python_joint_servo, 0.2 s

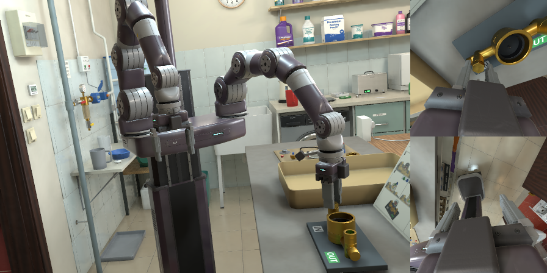R joints -7 0 19 131 0 31 7, 311 -160 1133, 0 0 -100, 0 -100 0, 94. L joints 2 56 22 60 0 42 18, 563 202 958, 0 0 -100, 34 -94 0, 36. Torso joints 849. Base. Camera 1350 -543 1394, -89 42 -20, 44 89 -11
right.servo_j([-0.114, -0.008, 0.331, 2.279, -0.002, 0.539, 0.116])
right.gripper.move(0.094)
left.servo_j([0.028, 0.978, 0.388, 1.041, 0.007, 0.733, 0.320])
left.gripper.move(0.036)
torso.move(0.849)
base.move(0.000, 0.000, 0.000)

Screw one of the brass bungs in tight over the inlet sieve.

left.servo_j([0.028, 0.978, 0.387, 1.041, 0.006, 0.733, 0.496])
